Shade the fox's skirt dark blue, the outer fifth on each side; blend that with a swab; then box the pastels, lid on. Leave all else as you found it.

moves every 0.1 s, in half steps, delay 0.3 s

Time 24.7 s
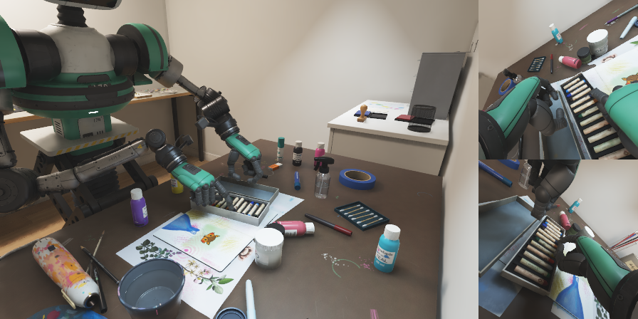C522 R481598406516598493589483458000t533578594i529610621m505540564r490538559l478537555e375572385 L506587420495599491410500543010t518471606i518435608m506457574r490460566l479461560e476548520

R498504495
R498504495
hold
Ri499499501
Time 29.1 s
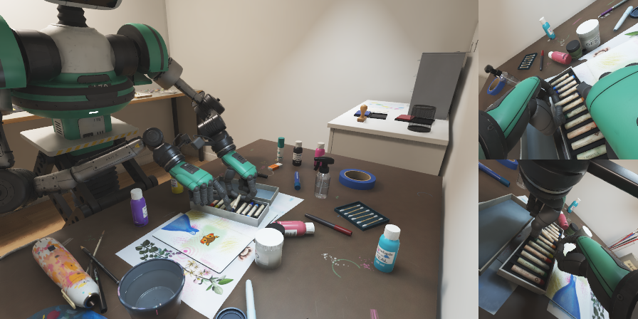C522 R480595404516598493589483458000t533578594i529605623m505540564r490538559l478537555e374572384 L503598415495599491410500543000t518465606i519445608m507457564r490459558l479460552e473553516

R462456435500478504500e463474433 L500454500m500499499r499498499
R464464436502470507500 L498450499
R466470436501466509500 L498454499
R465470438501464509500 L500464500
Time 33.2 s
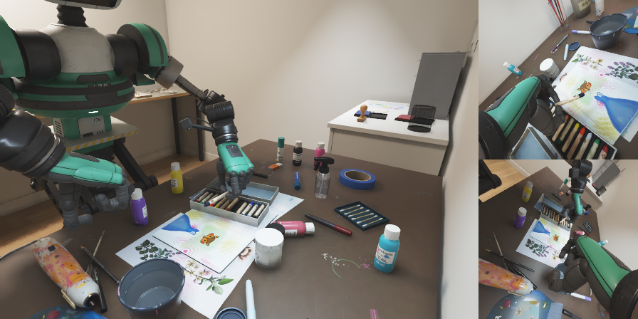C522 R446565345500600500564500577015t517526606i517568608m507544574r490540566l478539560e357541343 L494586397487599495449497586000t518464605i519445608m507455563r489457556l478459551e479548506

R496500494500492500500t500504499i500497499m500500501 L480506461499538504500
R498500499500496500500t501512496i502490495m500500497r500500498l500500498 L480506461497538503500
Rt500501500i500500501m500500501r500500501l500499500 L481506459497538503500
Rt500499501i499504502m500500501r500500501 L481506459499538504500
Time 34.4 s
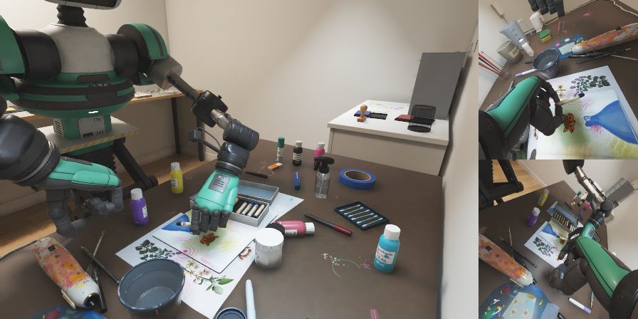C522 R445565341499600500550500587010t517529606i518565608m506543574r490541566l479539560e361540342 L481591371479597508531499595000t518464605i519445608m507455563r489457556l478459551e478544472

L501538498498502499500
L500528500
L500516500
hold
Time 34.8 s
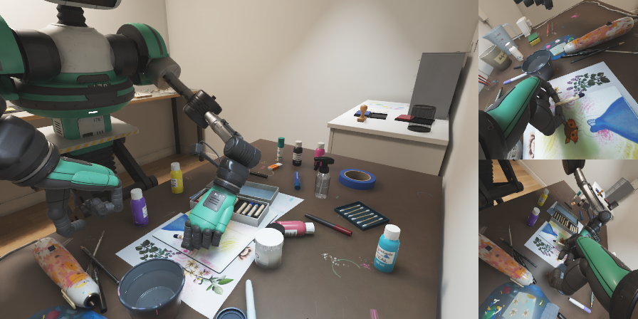C522 R445565341499600501550500587010t517529606i518565608m506543574r490541566l479539560e361540342 L480599368479597510542500591000t518464605i519445608m507455563r489457556l478459551e474542462

hold
hold
L499500502
L499504502
L500508500
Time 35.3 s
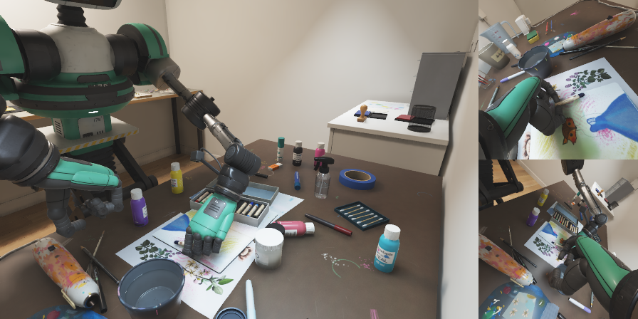C522 R445565341499600501550500587010t517529606i518565608m506543574r490541566l479539560e361540342 L480601368479597509542500591000t518464605i519445608m507455563r489457556l478459551e472543461

L500510500
L500508500
L500508500
L500508500
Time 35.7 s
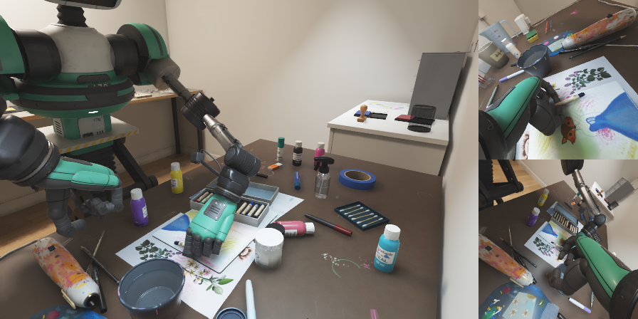C522 R445565341499600501550500587010t517529606i518565608m506543574r490541566l479539560e361540342 L480603368479597509542500591000t518464605i519445608m507455563r489457556l478459551e472543461

L500498500
hold
hold
hold
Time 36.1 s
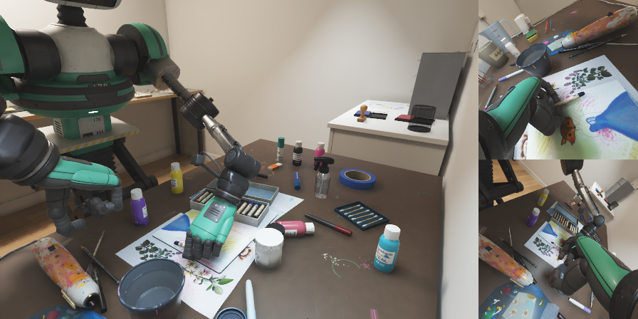C522 R445565341499600500550500587010t517529606i518565608m506543574r490541566l479539560e361540342 L480604368479597509541500591000t518465605i519446607m507455563r489457556l478459551e471543460

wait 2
Lt501497499i501503498
Lt500499500i500501500
Lt500501500i500499500
Lt500502500i500498500
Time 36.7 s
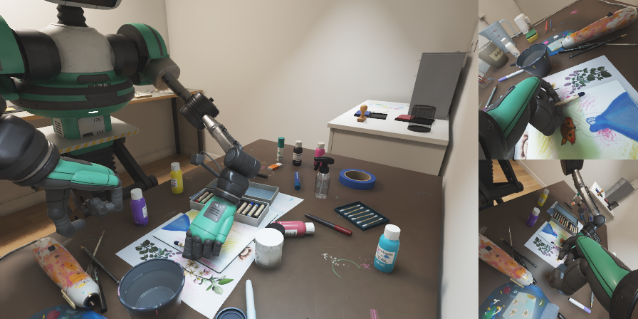C522 R445565341499600501550500587010t517529606i518565608m506543574r490541566l479539560e361540342 L480603368479597509542500591000t518465605i519445608m507455563r489457556l478459551e472543460

Lt500503500i499498499
Lt500503501i499497500
Lt500506500i499492500m500501504r500501502l500501502
Lt500504501m500501506r500502506l500501503
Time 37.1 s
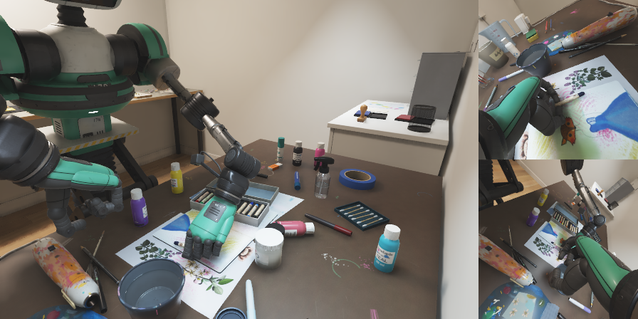C522 R445565341499600501550500587010t517529606i518565608m506543574r490541566l479539560e361540342 L480603368479597509542500591002t518466606i519444608m507455563r489457556l478459551e472543460

Lt500504501r500501504l501503504
Lt500501500m500500506r501503504l501501505
Lt500501500m499500506r501502504
Ll500500503
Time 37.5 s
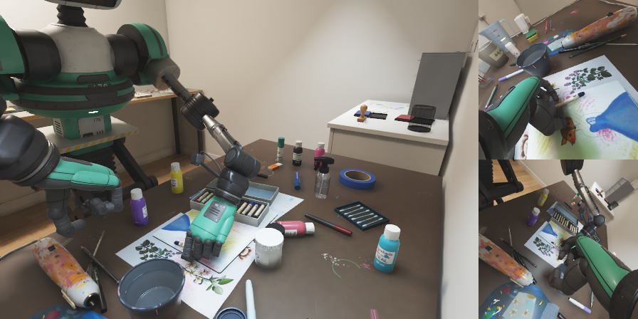C522 R445565341499600501550500587010t517529606i518565608m506543574r490541566l479539560e361540342 L480603368479597509541500591010t517471606i518437608m507456566r490458558l478459553e472543460

Lr500500502
Lm500500501r500500502l500500502
hold
L501498503t499506501i499495500r500499501
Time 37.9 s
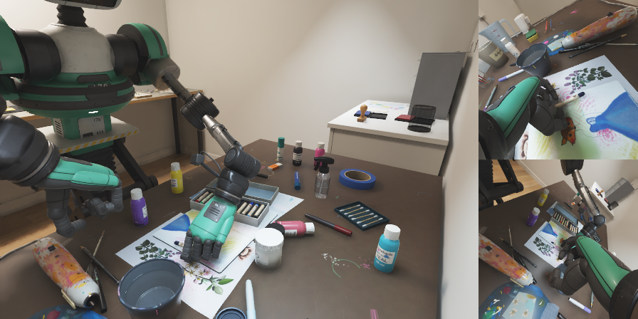C522 R445565341499600501550500587010t517529606i518565608m506543574r490541566l479539560e361540342 L480603368479597509542500591012t518472606i518435608m506456573r491461564l479461558e472543460

L501492503t498513502i498489500r499499501
L502484501501500498500t497515505i498485504
L504474501499498497500t498512506i498487506
L511472506498494495500t499506505
L522476517499486491500t499502502
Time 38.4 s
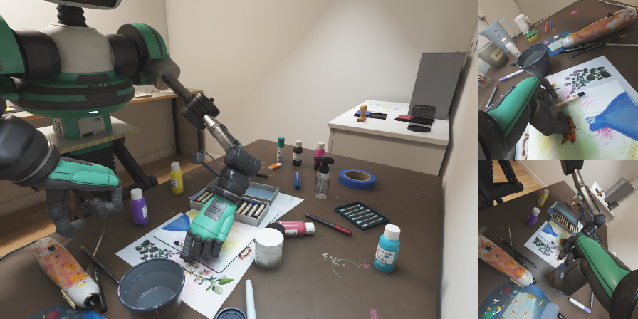C522 R445565341499600501550500587010t517529606i518565608m506543574r490541566l479539560e361540342 L480603368479597510541500591024t516481608i517428608m506456574r490460566l478461560e472544461

R504504506 L532480523497480486500
R513510518500498500500 L540482525495476483500t501500500
R523518530 L542484526495476483500t501500500
R532526542500496500500 L542486526495476483500
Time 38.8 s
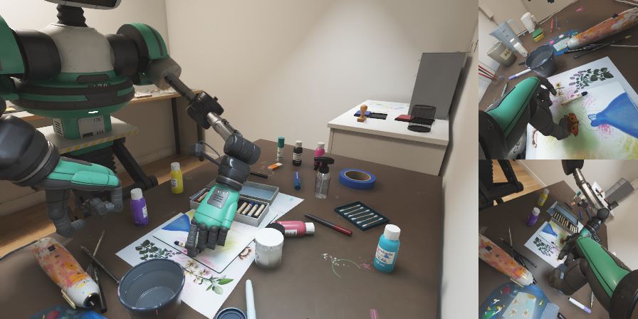C522 R445565341499600501550500587010t517529606i518565608m506543574r490541566l479539560e361540342 L484597370484599507535499594038t514489613i515417614m506456574r490460566l478461560e475544466

R537532550500496500500 L534488523495480485500
R540532553500496500500 L523492517498486489500
R540532553500496500500 L514494509498490493500
R541534551500496500500
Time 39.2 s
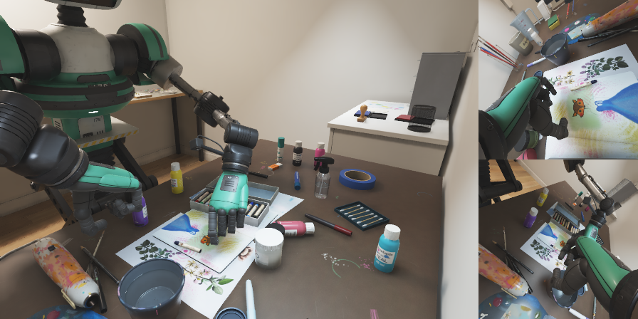C522 R450570348499600501548500588010t517529606i518565608m506543574r490541566l479539560e365542344 L493594375496600502517499598037t515489613i515417614m506456574r490460566l478461560e479545477

R541534551501496498500
R540534553499494497500
R538534553
R537532550500496500500
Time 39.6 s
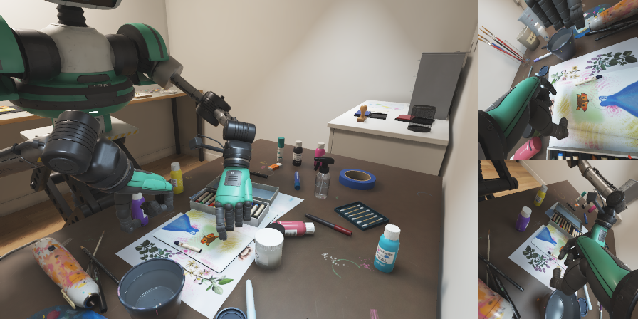C522 R459577360498600501545500589010t517529606i518565608m506543574r490541566l479539560e372546348 L495593377500600500512500599037t515489613i515417614m506456574r490460566l478461560e480546482

R533530544
R527526538
R519522528
R512514519
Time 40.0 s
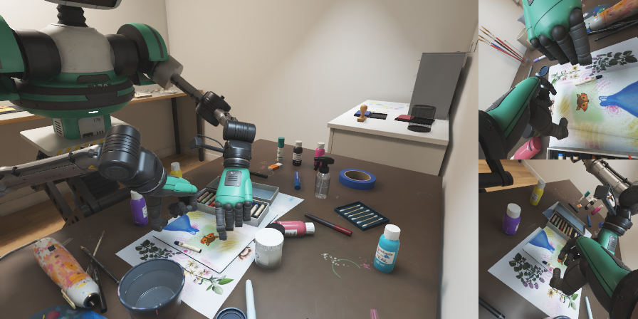C522 R468584370499600501542500591010t517529606i518565608m506543574r490541566l479539560e379550353 L495593377500600500512500599037t515489613i515417614m506456574r490460566l478461560e480546482

R506508513
R502504505
hold
hold
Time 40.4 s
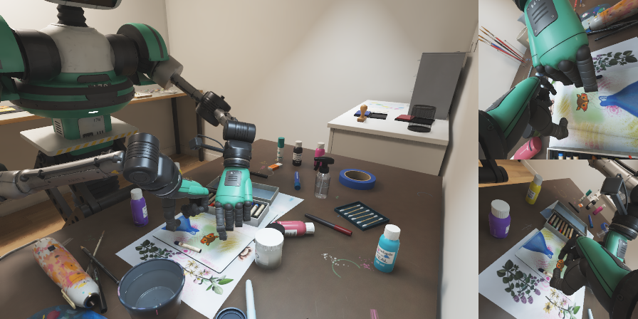C522 R471588376499600501542500591010t517529606i518565608m506543574r490541566l479539560e383551356 L495593377500600500512500599037t515489613i515417614m506456574r490460566l478461560e480546482

R496514494497498501500
R491532490495496502500
R489548490493496502500
R491552490493496502500
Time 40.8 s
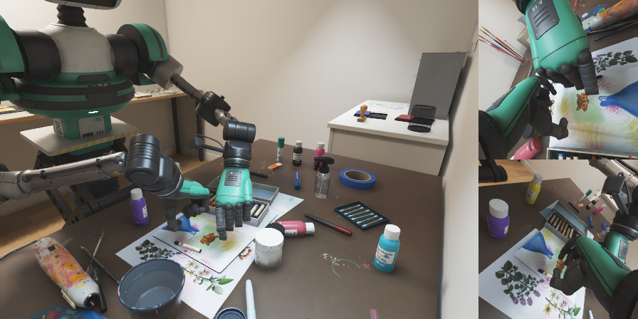C522 R472589376499600500542500591010t517529606i518565608m506543574r490541566l479539560e383552356 L495593377500600500512500599037t515489613i515417614m506456574r490460566l478461560e480546482

R493542495
R498526499
R500512500
hold
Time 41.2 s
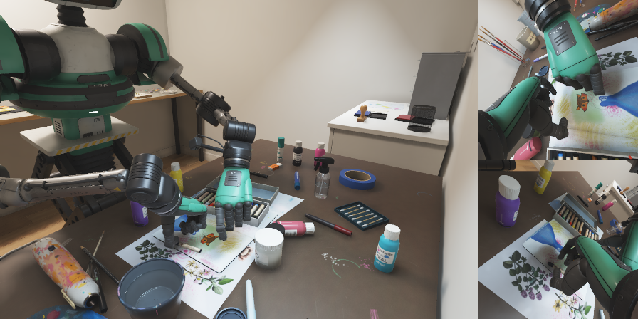C522 R470599374497600496539505592010t517529606i518565608m506543574r490541566l479539560e382553357 L495593377500600500512500599037t515489613i515417614m506456574r490460566l478461560e480546482

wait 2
R499502502
R499508502
R500510500
R500510500
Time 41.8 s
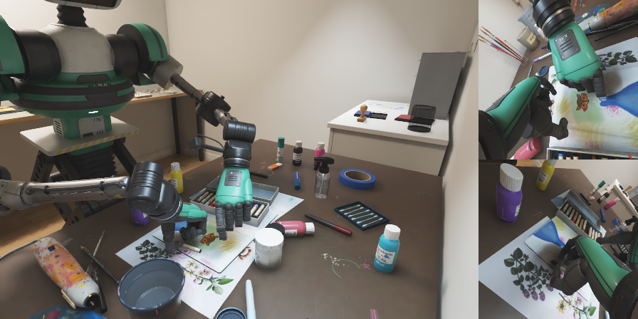C522 R469602374497600496539505592010t517529606i518565608m506543574r490541566l479539560e382554358 L495593377500600500512500599037t515489613i515417614m506456574r490460566l478461560e480546482

R500500500
R498498499
hold
hold
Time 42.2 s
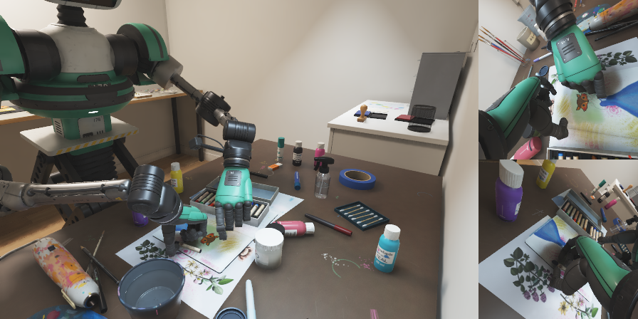C522 R470603374498600496539505592010t517529606i518564607m506543574r490541566l479539560e382554358 L495593377500600500512500599037t515489613i515417614m506456574r490460566l478461560e480546482

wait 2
Rt500501500i499499500
Rt500505500i500495500
hold
Ri501495500
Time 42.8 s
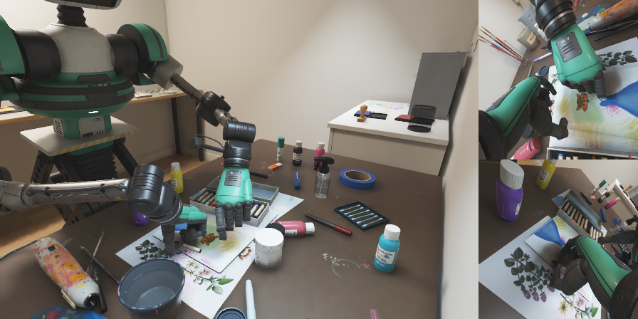C522 R469603374497600496539505592010t517529606i518565608m506543574r490541566l479539560e382554358 L495593377500600500512500599037t515489613i515417614m506456574r490460566l478461560e480546482

Ri501495500
Rt500501500i500495500
Rt500502500i500495500
Rt500503500i500495500
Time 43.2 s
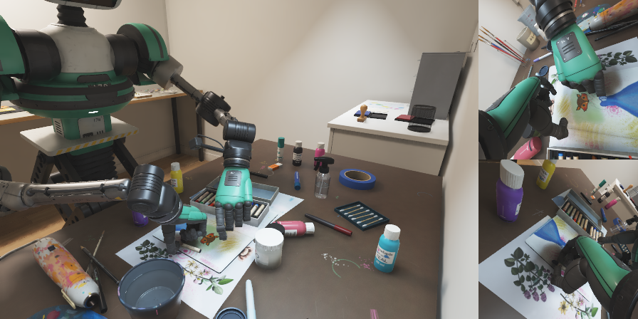C522 R469603374497600496539505592003t517534606i518560608m506543574r490541566l479539560e382554358 L495593377500600500512500599037t515489613i515417614m506456574r490460566l478461560e480546482

Ri500497500
Rt501503498i501495497m500500499r500500499l500500499
Rt502510493i503489492m500500497r500500497l500500497
Rt502510493l501500497
